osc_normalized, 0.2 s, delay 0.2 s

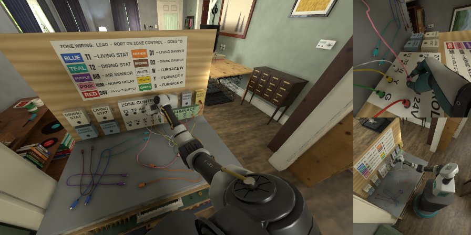R 692 -323 1046, 63 -23 -74, 35 94 0, 2, tips 15 35 125, 16 58 126, 7 45 63, -10 43 56, -22 42 51. Base. Head -38 39. Camera 61 -57 1554, 61 -47 -63, -61 -79 0

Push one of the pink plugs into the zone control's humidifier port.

[0.035, -0.016, 0.000, -0.012, -0.027, 0.094, 1.00, -0.001, 0.013, -0.005, 0.000, 0.000, 0.000, 0.000, 0.000, 0.000, 0.000, 0.000, 0.000, 0.000, 0.000, 0.000, 0.000, 0.000, 0.000, 0.000, 0.000]
